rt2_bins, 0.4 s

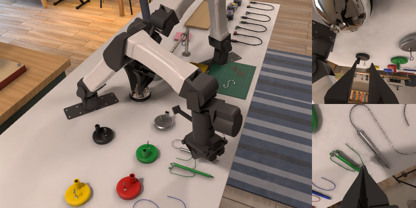R 472 -118 39, 16 3 -99, -17 99 0, 2. L 165 -155 88, 23 -64 -73, 94 34 0, 30. Camera 905 -460 714, -67 34 -66, 47 88 -3

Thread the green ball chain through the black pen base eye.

0 123 118 188 135 100 123 248 128 128 128 128 128 128 153
